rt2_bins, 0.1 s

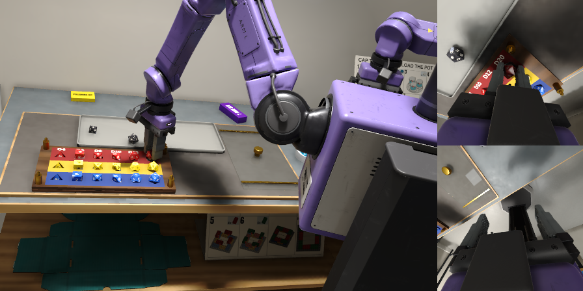R 358 19 1114, 0 0 -100, 0 -100 0, 94. L 293 523 900, 0 0 -100, -63 -78 0, 27. Base. Camera -661 319 1519, 86 3 -50, 15 -97 19

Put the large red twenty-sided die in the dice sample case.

0 128 128 128 128 128 128 0 128 128 127 128 128 128 196 128 128 128
